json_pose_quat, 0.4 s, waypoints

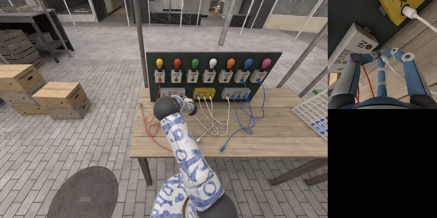R 745 -23 109, 85 -6 -53, -52 -28 -80, 12, tips 0 -12 145, 15 6 146, -13 5 146. Base. Head 0 46. Camera 21 151 773, 70 0 -72, 0 -100 0
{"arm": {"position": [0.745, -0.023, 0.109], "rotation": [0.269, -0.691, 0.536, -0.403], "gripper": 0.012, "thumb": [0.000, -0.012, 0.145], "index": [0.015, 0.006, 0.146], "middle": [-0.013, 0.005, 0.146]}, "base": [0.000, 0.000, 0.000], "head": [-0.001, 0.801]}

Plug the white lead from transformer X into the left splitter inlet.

{"arm": {"position": [0.746, 0.009, 0.101], "rotation": [0.235, -0.680, 0.543, -0.434], "gripper": 0.000, "thumb": [0.000, -0.011, 0.144], "index": [0.008, 0.005, 0.143], "middle": [-0.007, 0.004, 0.144]}, "base": [0.000, -0.001, 0.001], "head": [-0.003, 0.800]}
